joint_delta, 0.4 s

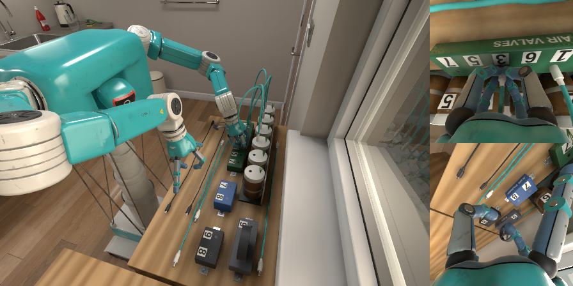R joints 94 51 -92 120 80 -71 91, 415 -143 190, 22 0 -98, 98 -2 22, 21, tips 0 -17 111, 96 0 109, 0 18 112, -96 0 109. L joints 57 38 -68 94 48 -72 18, 521 151 51, 36 -5 -93, -58 77 -27, 8, tips 0 10 122, 8 0 122, 0 -11 122, -13 0 123. Torso joints 472. Base. Camera 628 -539 672, -24 72 -66, 96 29 -4

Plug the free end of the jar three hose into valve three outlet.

R449469451501410537541490t500504498i499500501m500493497r500500500 L502503502506502497501512t500507500i508500500m500492500r493500500 T497 B500500500
